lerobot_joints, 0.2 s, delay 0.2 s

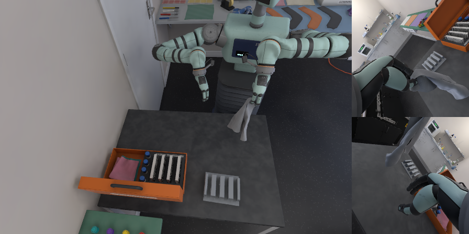R joints 55 70 -29 134 99 -97 72, 425 -181 221, 0 0 -100, 88 47 0, 36, tips 13 15 104, 18 64 105, 4 64 105. L joints 122 48 -82 93 116 -101 108, 532 46 368, -1 0 -100, -100 -9 1, 0, tips 13 -36 103, 18 -47 105, 3 -46 105. Torso joints 244. Base. Camera 1122 -37 1010, -54 -25 -80, -31 95 -8
{"right_j1.pos": 55.1, "right_j2.pos": 70.2, "right_j3.pos": -28.7, "right_j4.pos": 134.2, "right_j5.pos": 99.4, "right_j6.pos": -97.4, "right_j7.pos": 72.3, "right_grip.pos": 45, "right_thumb_x.pos": 12.7, "right_thumb_y.pos": 15.1, "right_thumb_z.pos": 104.4, "right_index_x.pos": 17.8, "right_index_y.pos": 63.7, "right_index_z.pos": 105.1, "right_middle_x.pos": 3.7, "right_middle_y.pos": 64.0, "right_middle_z.pos": 105.0, "left_j1.pos": 122.4, "left_j2.pos": 48.3, "left_j3.pos": -81.7, "left_j4.pos": 93.2, "left_j5.pos": 115.8, "left_j6.pos": -101.5, "left_j7.pos": 108.5, "left_grip.pos": 0, "left_thumb_x.pos": 13.4, "left_thumb_y.pos": -35.7, "left_thumb_z.pos": 103.0, "left_index_x.pos": 18.4, "left_index_y.pos": -46.6, "left_index_z.pos": 105.1, "left_middle_x.pos": 3.0, "left_middle_y.pos": -46.2, "left_middle_z.pos": 105.1, "t1.pos": 243.7, "forward.pos": 0.0, "left.pos": 0.0, "turn_left.pos": 0.0}

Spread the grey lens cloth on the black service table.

{"right_j1.pos": 55.1, "right_j2.pos": 70.2, "right_j3.pos": -28.6, "right_j4.pos": 134.2, "right_j5.pos": 99.4, "right_j6.pos": -97.3, "right_j7.pos": 72.3, "right_grip.pos": 44, "right_thumb_x.pos": 12.8, "right_thumb_y.pos": 15.0, "right_thumb_z.pos": 104.4, "right_index_x.pos": 17.8, "right_index_y.pos": 63.6, "right_index_z.pos": 105.2, "right_middle_x.pos": 3.7, "right_middle_y.pos": 64.5, "right_middle_z.pos": 105.1, "left_j1.pos": 123.2, "left_j2.pos": 38.0, "left_j3.pos": -82.2, "left_j4.pos": 82.7, "left_j5.pos": 114.6, "left_j6.pos": -101.0, "left_j7.pos": 108.1, "left_grip.pos": 0, "left_thumb_x.pos": 14.7, "left_thumb_y.pos": -51.0, "left_thumb_z.pos": 96.3, "left_index_x.pos": 16.8, "left_index_y.pos": -34.8, "left_index_z.pos": 100.0, "left_middle_x.pos": 3.9, "left_middle_y.pos": -40.5, "left_middle_z.pos": 102.5, "t1.pos": 243.7, "forward.pos": -0.1, "left.pos": 0.0, "turn_left.pos": 0.0}
